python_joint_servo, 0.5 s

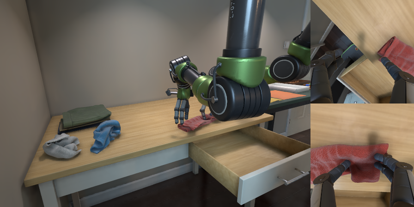R joints -8 18 71 38 -92 84, 554 -94 846, 1 -4 -100, 24 -97 4, 56, tips 0 -37 145, 12 36 146, -12 36 147. L joints -9 -5 110 19 -82 142, 441 144 907, -12 13 -98, 66 -73 -18, 91, tips 0 55 146, 12 -53 147, -12 -53 147. Torso joints 721. Base. Camera -201 533 1184, 90 -36 -26, -38 -92 -5
right.servo_j([-0.135, 0.307, 1.242, 0.657, -1.614, 1.472])
right.gripper.move(0.056)
right.move_thumb(0.000, -0.037, 0.145)
right.move_index(0.012, 0.036, 0.146)
right.move_middle(-0.012, 0.036, 0.147)
left.servo_j([-0.159, -0.090, 1.928, 0.323, -1.426, 2.481])
left.gripper.move(0.091)
left.move_thumb(0.000, 0.055, 0.146)
left.move_index(0.012, -0.053, 0.147)
left.move_middle(-0.012, -0.053, 0.147)
torso.move(0.721)
base.move(0.000, 0.000, 0.000)

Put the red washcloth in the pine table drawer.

right.servo_j([-0.136, 0.309, 1.232, 0.656, -1.607, 1.469])
right.gripper.move(0.057)
right.move_thumb(0.000, -0.039, 0.146)
right.move_index(0.012, 0.036, 0.147)
left.servo_j([-0.180, -0.041, 1.875, 0.368, -1.425, 2.428])
left.gripper.move(0.063)
left.move_thumb(0.000, 0.036, 0.145)
left.move_index(0.012, -0.037, 0.146)
left.move_middle(-0.012, -0.037, 0.146)
